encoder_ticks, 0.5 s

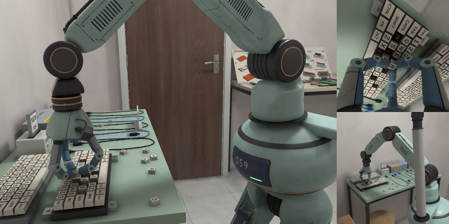R joints 5 38 87 2 47 15, 546 -43 897, 0 1 -100, 94 -35 0, 16, tips 0 -16 132, 14 8 132, -14 7 132. Torso joints 275. Base. Camera 646 564 1173, -48 -85 -23, -87 49 -2
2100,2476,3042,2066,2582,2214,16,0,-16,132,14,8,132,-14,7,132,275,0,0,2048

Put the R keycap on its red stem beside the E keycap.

2100,2487,3045,2064,2561,2209,0,0,-16,132,11,7,131,-11,5,130,275,0,0,2048
